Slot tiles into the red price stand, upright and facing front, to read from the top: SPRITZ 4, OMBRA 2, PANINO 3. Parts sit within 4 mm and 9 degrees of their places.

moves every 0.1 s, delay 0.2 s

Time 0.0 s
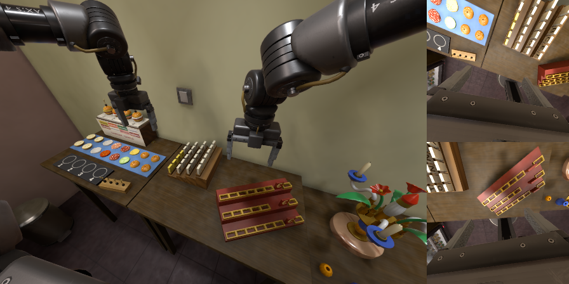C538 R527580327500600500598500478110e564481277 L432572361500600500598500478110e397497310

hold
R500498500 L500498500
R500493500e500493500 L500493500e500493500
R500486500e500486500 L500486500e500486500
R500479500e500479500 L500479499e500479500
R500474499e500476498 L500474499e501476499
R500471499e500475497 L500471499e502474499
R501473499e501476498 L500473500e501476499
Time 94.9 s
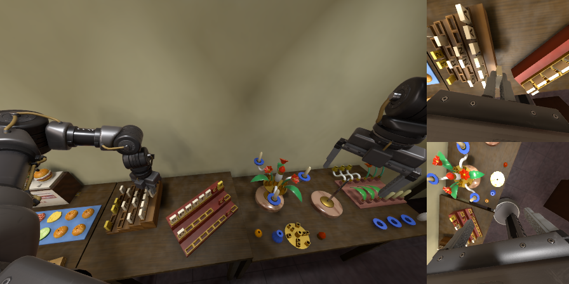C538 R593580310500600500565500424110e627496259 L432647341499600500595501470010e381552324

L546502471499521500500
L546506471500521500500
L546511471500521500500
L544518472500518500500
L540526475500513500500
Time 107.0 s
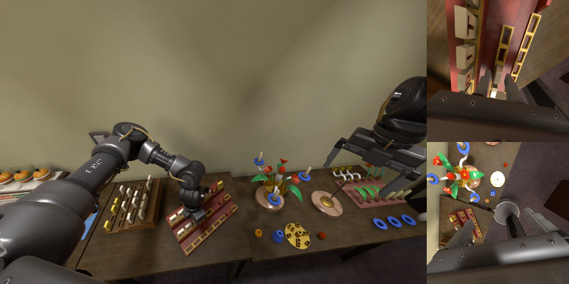C538 R593580310500600500565500424110e627496259 L480670321500600500564500423031e431571341

L469474507500495500500
L454487510500489500500
L444498511500484500500
L441503512500481500500
L443505511500480500500
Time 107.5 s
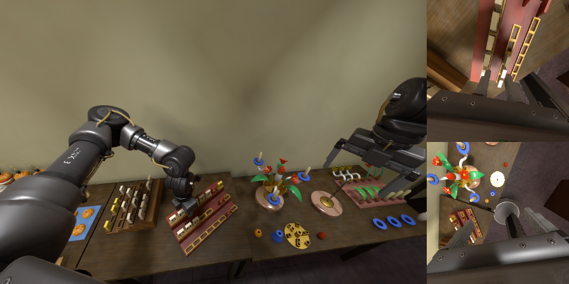C538 R593581310500600500565500424110e626497259 L470654324500600500569500428031e418558341

L445504511500480500500e443498474
L446504511500480500500
L446504512500479500500
L445505511500479500500
L444505511500479501500
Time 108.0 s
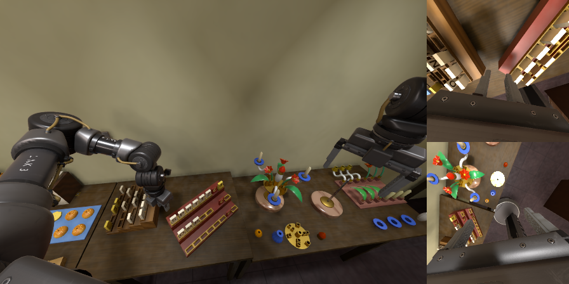C538 R593580310500600500565500424110e627496259 L443656329500600500589500454031e389558329

L444505512500480501500
L445505512500480500500e467499467
L445506511500479500500e469497467
L446507512501479500500
L447509511500482501500
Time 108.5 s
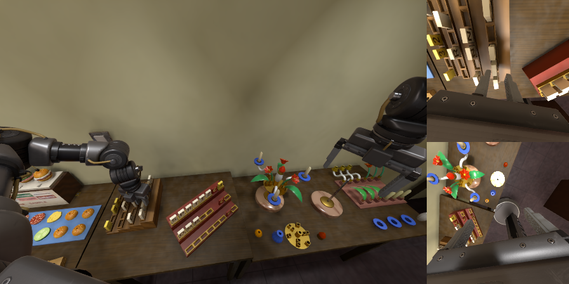C538 R593580310500600500565500424110e627496259 L416658335500600500599500486031e369559312

L449511511500486500500
L458511509500491500500
L470510506
L484506504501498501500
hold
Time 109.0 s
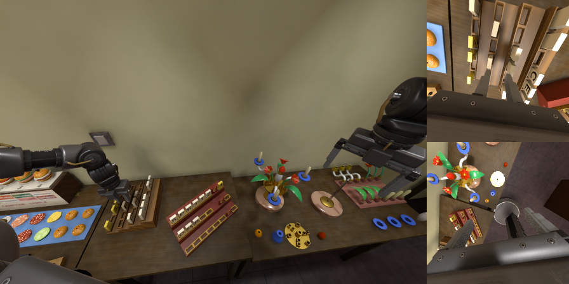C538 R593580310500600500565500424110e627496259 L392663340501600500599499514031e359560300

hold
hold
hold
L500511500
L500522500500501500500
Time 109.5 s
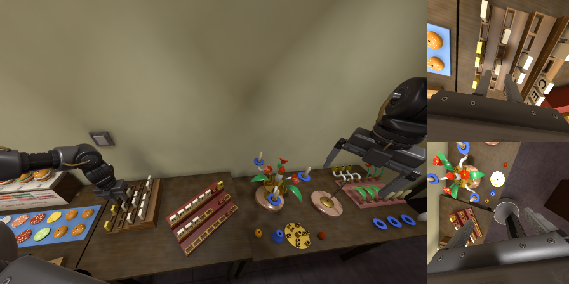C538 R593580310500600500565500424110e627496259 L387665341500600500599500515031e358560299

L500530500
L500529500
L500523500500500500500
L500515500
hold
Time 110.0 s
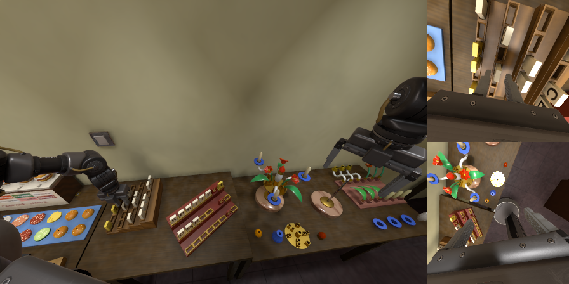C538 R593580310500600500565500424110e627496259 L387674341500600500599500515031e361564302

hold
hold
L500500500500500500469
hold
hold
hold
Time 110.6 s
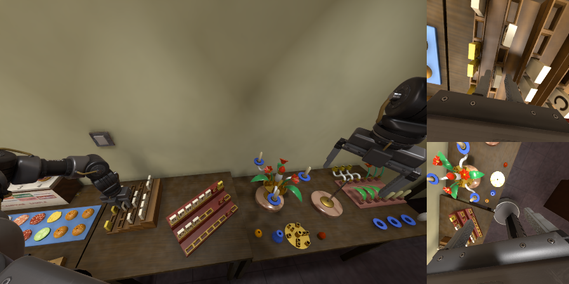C538 R593580310500600500565500424110e627496259 L387678341500600500599500515031e362566304

hold
hold
L500498500
L500492500
L500482500
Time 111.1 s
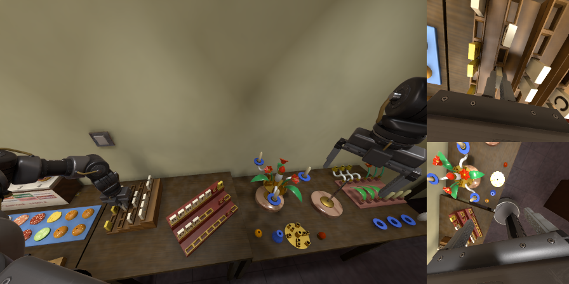C538 R593580310500600500565500424110e627496259 L387678341500600500599500514010e362566304

L500466500
L501453500
L503448499
L507451498
L522461497499502500500e500486501
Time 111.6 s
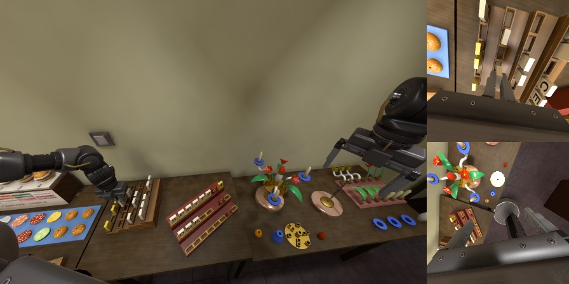C538 R593580310500600500565500424110e627496259 L387664341500600501599500514010e359562300

L538474495499506500500e508488514
L552487493499512500500e517492526
L558495493499516500500e523496533
L560498492500519500500e528498535
L560499492500520500500e533500538
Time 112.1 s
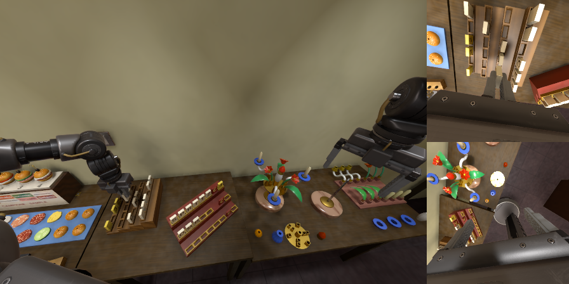C538 R593580310500600500565500424110e627497259 L403650339500600500600500504010e360556302

L559499491500520499500e537499537
L560499492500520499500
L559500492500520500500
L560499492500520500500
L560499492499521500500
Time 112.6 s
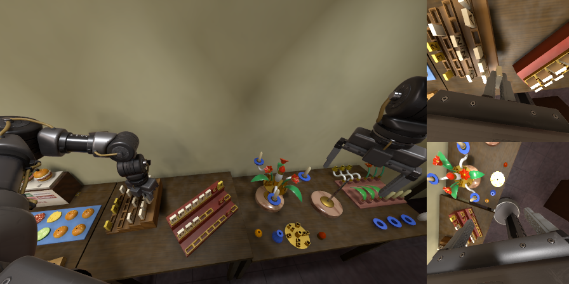C538 R593580310500600500565500424110e627496259 L431650335500600500596500472010e376555320

L560500492499521499500e557500530
L559501492500520499500e558498527
L559502492500520499500
L558506492500519500500
L557512492500518500500
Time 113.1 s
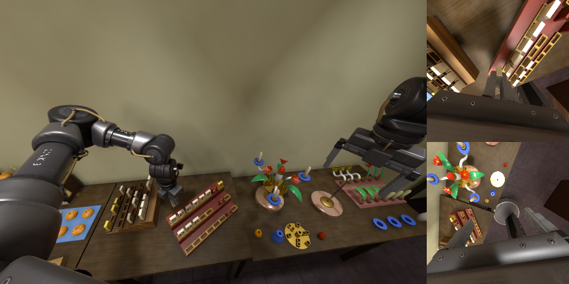C538 R593580310500600500565500424110e627496259 L457650332500600500583500444010e402555336

L551519493500514500500
L543523494500509500500
L530521496
L518515497501501499500
L508508499
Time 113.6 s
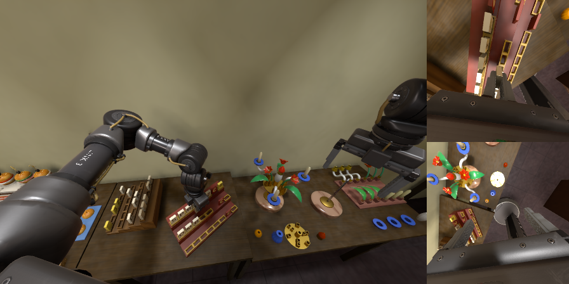C538 R593581310500600500565500424110e627497259 L484658328499600499565500424010e430562342

hold
hold
hold
hold
L499509499499501500500
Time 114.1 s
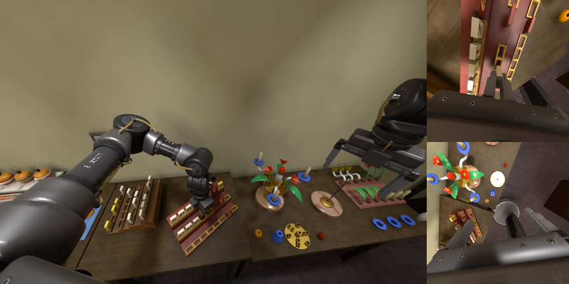C538 R593581310500600500565500424110e627497259 L488661328500600500565500424010e435566342

L499519499
L499526499e504517498
L500526500
L500522500
L500516499
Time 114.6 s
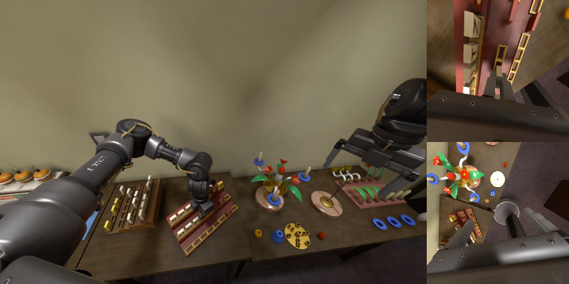C538 R593581310500600500565500424110e627496259 L488668328500600499564499423010e435570342

L500511500
L500508500
L500505500
hold
hold
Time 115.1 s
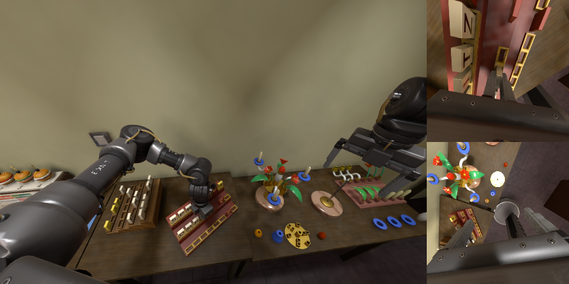C538 R593580310500600500565500424110e627496259 L487674328500600499564499423010e436575341

hold
L500500500500500501521
hold
hold
hold
L499495500
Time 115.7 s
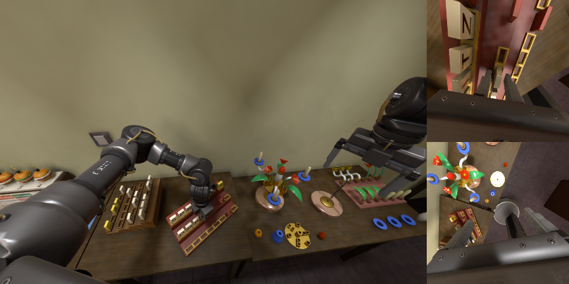C538 R593580310500600500565500424110e627496259 L488675328499600499564500423031e437575341

L499488499
L499476500
L500463500
L494458504500499500500e489467504
L483463510500498500500e479469502
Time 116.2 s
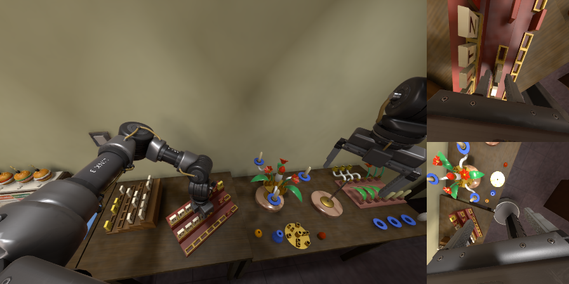C538 R593580310500600500565500424110e627496259 L487669327500600499564500423031e436572341

L469474518500494500500e465476499
L459486524500488500500e456484496
Re498498500 L454494527500483500500
L454497527500481500500
L456498527500480500500
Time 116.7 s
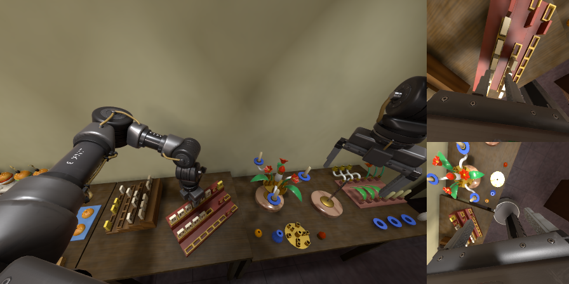C538 R593580310500600500565500424110e627496259 L475654335500600500572500431031e424559342

L456500526500480500500
L456499526500480500500
L456498526500480500500
L456498527500480501500
L456498527500480501500
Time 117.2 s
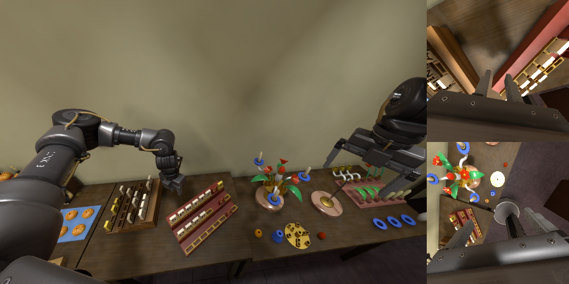C538 R593580310500600500565500424110e626496259 L454654347500600499591500458031e402558336

L456498527501480500500
L457499526501480500500e478496489
L456499526500480500500
L456499527500480501500
L456501526500482501500
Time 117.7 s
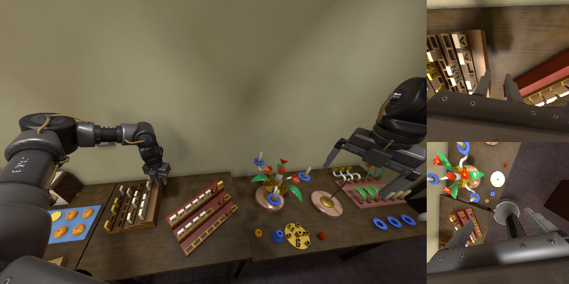C538 R593580310500600500565500424110e627496259 L433654360500600500600500490031e389558329

L458502525501486501500
L465502521501491500500
L475501515501495500500
L486500508
L494500503
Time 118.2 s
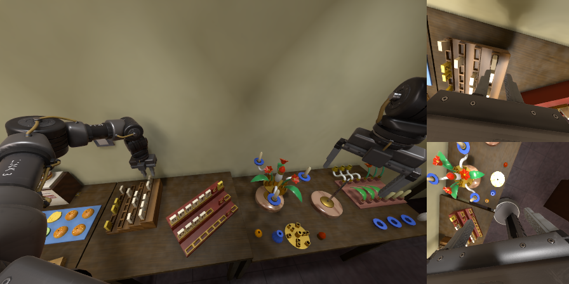C538 R593580310500600500565500424110e627496259 L413654372500600500599500514031e384558326

hold
L500500500
hold
L500502500
L500511500
L501521500
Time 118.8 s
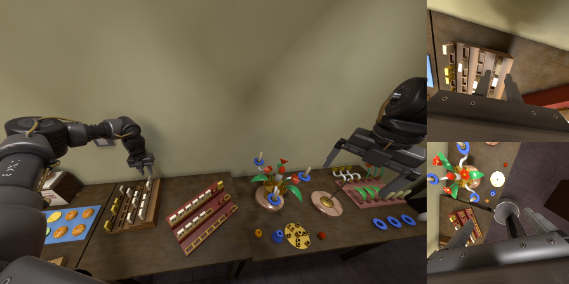C538 R593580310500600500565500424110e627496259 L411654373500600500599500515031e384558326

L501529500
L501529501e508513504
L500523500
L500514500
L500506500
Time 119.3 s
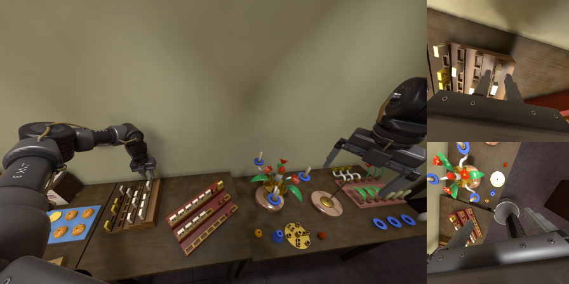C538 R593580310500600500565500424110e627496259 L411664373500600500599500515031e386564327

L500502500
hold
hold
hold
L500500500500500500469
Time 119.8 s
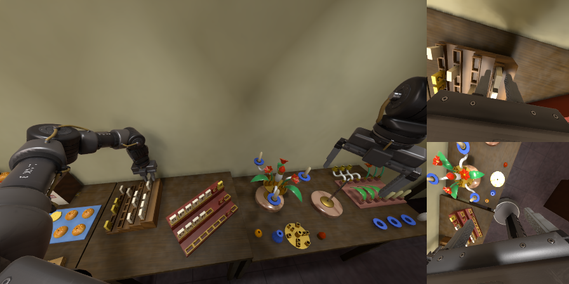C538 R593580310500600500565500424110e627496259 L411668373500600500599500515031e387565328

hold
hold
hold
hold
hold
L500495500
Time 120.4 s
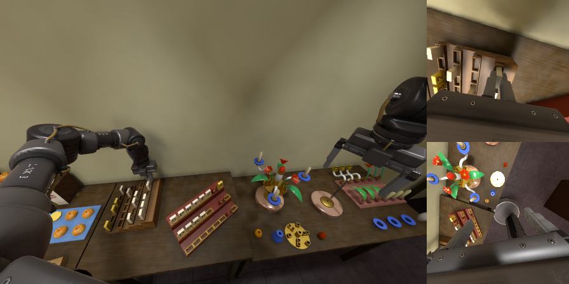C538 R593580310500600500565500424110e627496259 L411668373500600500599500515010e387565328

L500487500
L500473500
L501459499
L507454496499501500500
L517458491499502500500
L531471485499506500500e502483502
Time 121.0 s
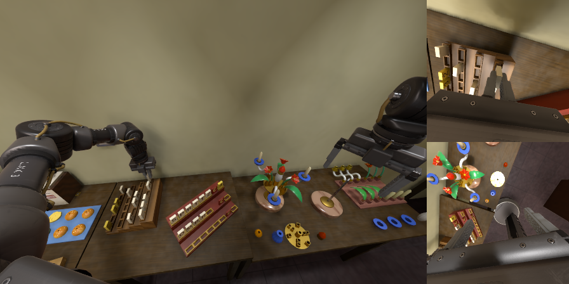C538 R593580310500600500565500424110e627496258 L411659373500600500599500515010e385561326

L543485479500511500500e508489505
L551495476500517500500e517494510
L553500475499520500500
L552501475499521500500
L551501475500521499500
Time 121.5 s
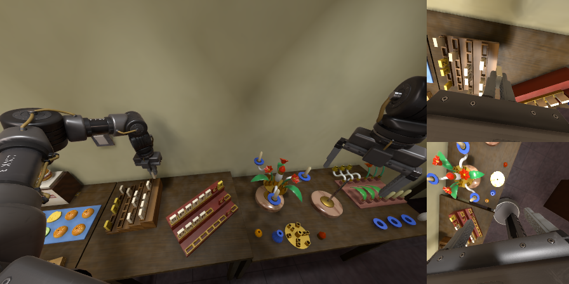C538 R593580310500600500565500424110e627496259 L426646366500600500600500502010e386553327

L551500476500521499500
L551501476500521500500e534500516
L551501476499521500500e539499516
L552501475499521500500e540498516
L552501475500521499500e543500513
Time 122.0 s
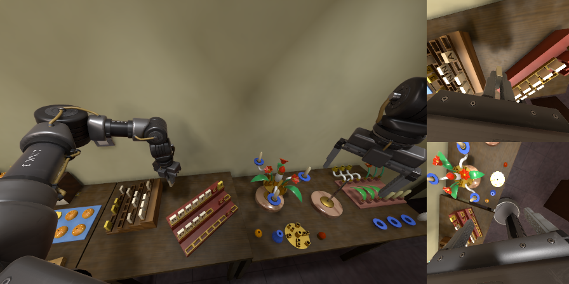C538 R593580310500600500565500424110e627496259 L451647355500600500594500467010e400554335

L551503475500521499500
L550508476500520500500
L550511476500520500500
L547518478500517500500
L542526480500512500500
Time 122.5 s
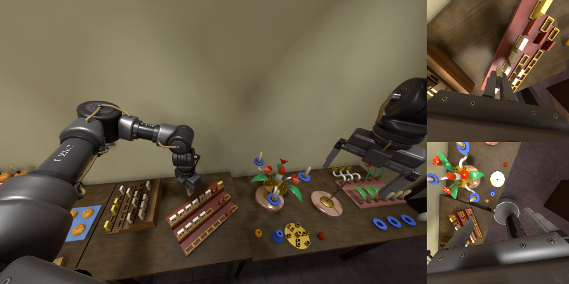C538 R593581310500600500565500424110e627496259 L476649343500600500577500437010e421555341

L532528484500507500500
L521522489e524516499
L511513494e514508499
L504505498500500499500
hold
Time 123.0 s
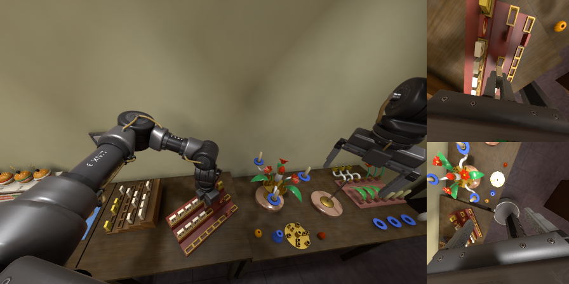C538 R593581310500600500565500424110e626496259 L493658335499600500564500424010e440564342

hold
hold
L500510500
L500519500500499500500
L500526500
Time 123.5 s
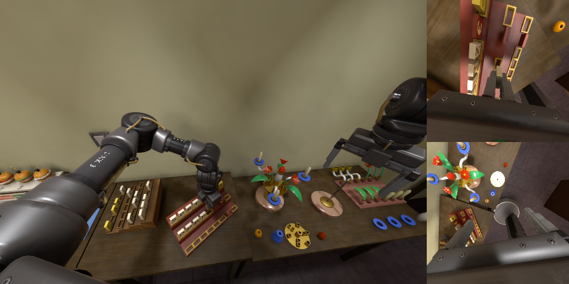C538 R593580310500600500565500424110e627496259 L495661334500600500564500423010e442564342

L500525500
L500521500
L500517500
L500511500
L500509500
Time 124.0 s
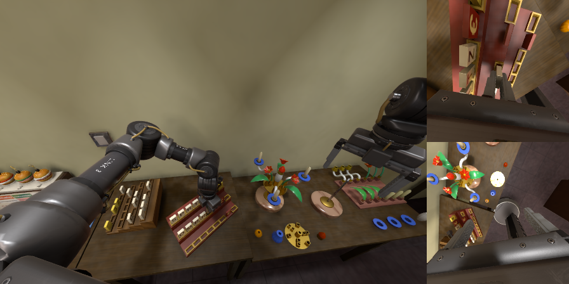C538 R593581310500600500565500424110e627496259 L495671334500600499565500424010e442572341

hold
L500502500
hold
hold
L500499500500500500521
hold
